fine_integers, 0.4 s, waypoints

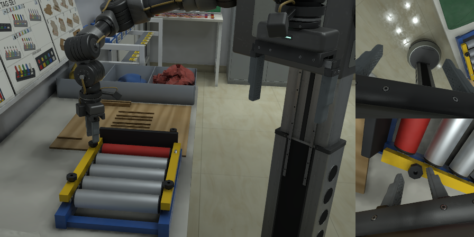R 486 -432 124, 0 0 -100, 20 98 0, 42. L 565 287 472, 0 0 -100, 0 -100 0, 110. Base. Camera 1097 598 691, -64 -66 -39, -73 68 3
48614,-43247,12439,3157,31214,2,4174,56512,28736,47186,-31413,-8,22,11000,0,0,0

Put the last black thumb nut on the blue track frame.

46033,-43853,14494,8,31428,-97,4174,56472,28744,47228,-31415,-7,5,11000,35,-24,4
